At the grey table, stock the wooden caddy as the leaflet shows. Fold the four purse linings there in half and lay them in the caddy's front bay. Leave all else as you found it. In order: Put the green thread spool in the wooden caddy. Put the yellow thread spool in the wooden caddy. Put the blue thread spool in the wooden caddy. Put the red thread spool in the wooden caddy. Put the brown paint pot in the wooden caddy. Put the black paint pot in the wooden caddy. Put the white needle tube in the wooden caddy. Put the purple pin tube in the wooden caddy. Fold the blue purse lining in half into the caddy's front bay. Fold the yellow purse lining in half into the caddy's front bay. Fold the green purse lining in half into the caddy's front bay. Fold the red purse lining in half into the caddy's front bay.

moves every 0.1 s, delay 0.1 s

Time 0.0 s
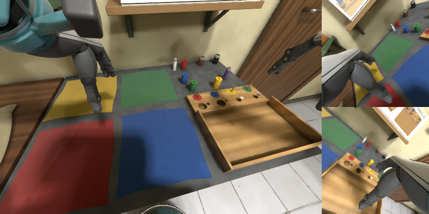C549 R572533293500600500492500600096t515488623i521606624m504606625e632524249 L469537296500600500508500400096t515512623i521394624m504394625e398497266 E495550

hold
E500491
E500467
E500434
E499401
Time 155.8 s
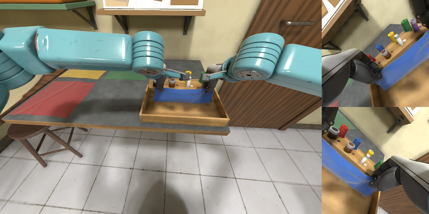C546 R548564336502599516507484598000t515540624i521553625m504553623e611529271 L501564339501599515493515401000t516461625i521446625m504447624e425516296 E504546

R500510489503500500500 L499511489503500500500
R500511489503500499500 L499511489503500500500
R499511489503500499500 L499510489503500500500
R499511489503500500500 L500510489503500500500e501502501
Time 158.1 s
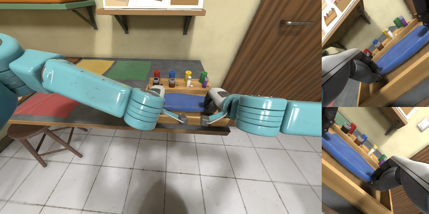C546 R547575321503595530507469595000t515540624i521553625m504553623e616536266 L499575324502595531493531405000t516461625i521446625m504447624e426521297 E504546

R499497496 L499498496
hold
hold
R500500500501500501500
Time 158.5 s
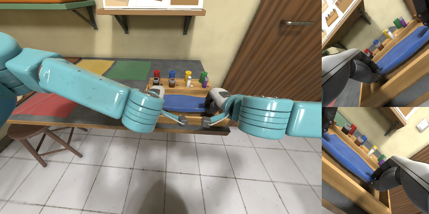C546 R546574319503595530507469595000t515540624i521553625m504553623e616536266 L499574322502595531493531405000t516461625i521446625m504447624e426520297 E504546

hold
R500500500500500500500
Rt500493500i500508501m500508502 L501499500t499506499i500493500m500493501
R500499499t500487500i500514501m500512502 L501498499t498513499i500487500m500489501
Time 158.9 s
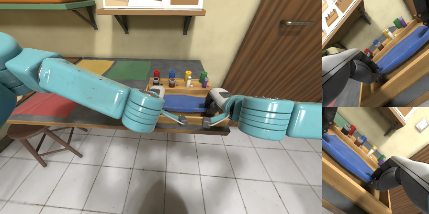C546 R546574319502595531507469595000t515540624i521553625m504553623e616536266 L499574322502595531493531405000t516461625i521446625m504447624e426520297 E504546

Ri500512501 Lm500490501
R500498498t500495500i500505500 L500498499500500499500t500506500i500495500
R500498499i500499500 L500498499
R500498499 L500498499t500499500
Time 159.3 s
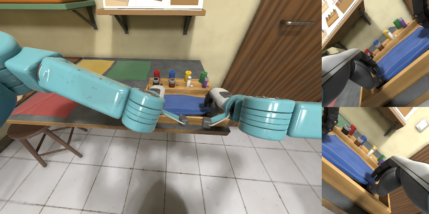C546 R546573318502595531507469595022t515528624i521566626m504564625e616536266 L499573322502595531493531405022t515472624i521434625m504436625e426520297 E504546

R500499499i500499500 L500499499
R500499499 L500499499i500501501
hold
hold
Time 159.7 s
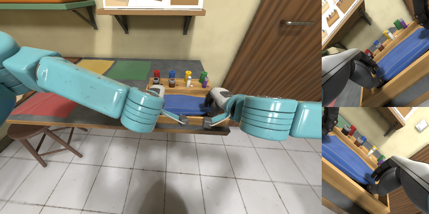C546 R546573318502595531507469595021t515529624i521564625m504564625e616536266 L499573321502595531493531405021t515471624i521435625m504436625e426520297 E504546

hold
R500494500499499500500t500498500i500503500m500503500 L501494500t500503501i500497500m500497500
R499486501t500492500i500509500m500508500 L501487500499499500500t500509501i500491500m500491500
R499480501498500501500t500491500i500509500m500509500 L501480500498499501500t500509500i500490499m500491500e499486497
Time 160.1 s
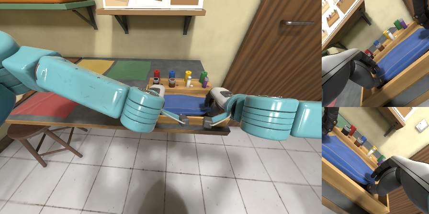C546 R546572318502595530507469595022t515528624i521565625m504565625e616535266 L499572321503595531493531405022t515472624i521435626m504435625e426519296 E504546

R499478501497500501500 L500478502497500501500e499483495
R500477504496500500500i500503500 L501477504496500500500i500497500
R500477508495500500500 L501477507495500500500
R501477511493500500500e495483503 L500477511493500501500
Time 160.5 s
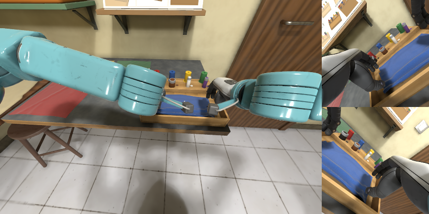C546 R546563319501596527506473596039t515520624i521574625m504574625e616530266 L500563322502596527494527404040t515480624i521426625m504426625e425514295 E504546

R501478513492500501500 L500478513492500501500
R501482512493500501500 L501482512493500500500
R500487510495500500500 L501487510494500500500
R500493506497500500500 L501493506
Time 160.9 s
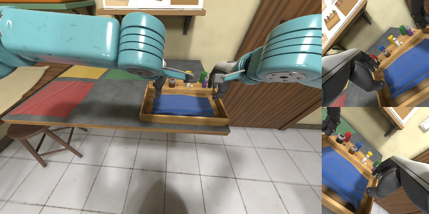C546 R546555322501598518507482598040t515520624i521574626m504574625e613524268 L500555326501598518493518402040t515481624i521425625m504426625e424510293 E504546

R500497502
hold
hold
hold
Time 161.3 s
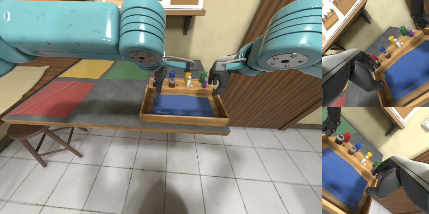C546 R546552324500599514507486599040t515520624i521574626m504574625e612523268 L500552328501599514493514401040t515481624i521425625m504426625e424510293 E504546

R498509505498500500500t500506500i500494500m500494500 L498509504498500500500t501494500i500506500m500506500
R497519510495500500500t500512500i500488500m500488500 L496519508495500500500t501489500i500512500m500511500
R495526513494500500500t500506500i500493500m500494500 L495526512494500500500t500488500i500512500m500511500
R495528513494500500500t501508499i500495499m500498499 L495528511494500500500t500494499i500504499m500502499e495514503
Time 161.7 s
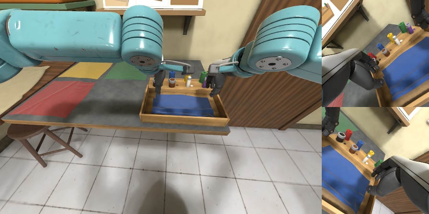C546 R546557327500600509507491599024t515527624i521566626m504566626e611525270 L499557330501600509493510401024t515473624i521434626m504434626e424512294 E504546

R496527509495500500500t500501500i500497500m500497500 L496527508495500500500t500501500i500502500m500502500e496511502
R498525505496500500500t500503500i500496500m500496500 L497525504496500500500t500500501m500501500
R499523502497500500500t500507498i500495499m500497499 L499523502497500500500t501492498i500508498m500504499
R499522500498500500500t500501500i500499500m500498500 L499522501497500500500t500499500i500502500m500502500
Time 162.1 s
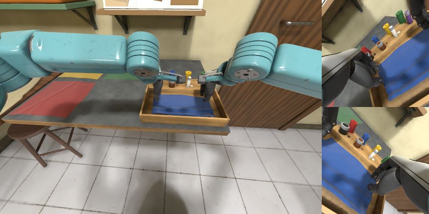C546 R544567330501600503507497600018t515530624i521563625m504563625e609530273 L498568332500600503493503400019t515471624i521437626m504437625e423518295 E504546

R500519500498500500500t500504499i500497499m500498499 L500519500t500497499i500502499m500501500
R500516500t501510497i500492498m500496499e501504500 L500515500t500491497i500505498m500503499
R500512500t500499500i500499500m500499500 L500512500t500501500i500499500m499500500
R500509500t499495502i500504501m500501501 L500509500t500497500i500502500m500502500
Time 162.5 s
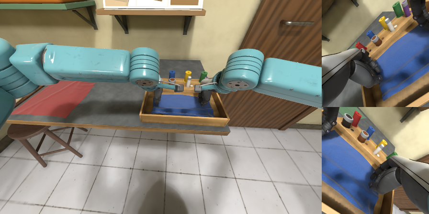C546 R544576330501600500507500600003t516539622i521556624m504559624e608533273 L498576332500600500493500400005t516462622i521444623m504440624e423522296 E504546

R500506500m500502501 L500506500t501494498i500504499m500503499
Lt500504501i500497501m500499500
R500502500 L500502500
Lm500497501
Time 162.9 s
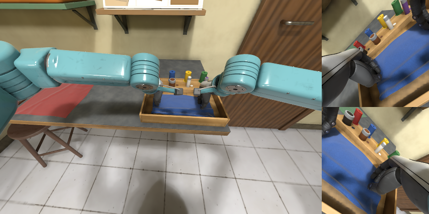C546 R544578330501600500507500600014t515532625i521561625m504561625e609534273 L498578332500600501493501400007t516463623i521442624m504441624e423524297 E504546

hold
Lt500501501
hold
Rt501500500
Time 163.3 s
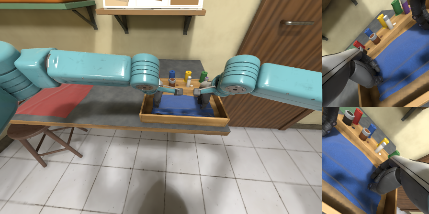C546 R544578330501600500507500600014t515532625i521561625m504561625e609534273 L498578332500600500493501400014t515468624i521439625m504439625e423524297 E504546

R500501500 L500501500
R500502499 L500501499
R500501498 L500501497
R500501497 L499501496
R500501497 L499501495
R500501497t500499500 L500501495
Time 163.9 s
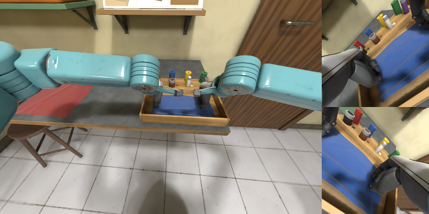C546 R544578329501600500507500600013t515533624i521561625m504561625e609534273 L497579331500600501493501400013t515467624i521439625m504439625e423524297 E504546

R500501497 L500501495t499501500
R500501497 L500501496t499502500
hold
hold
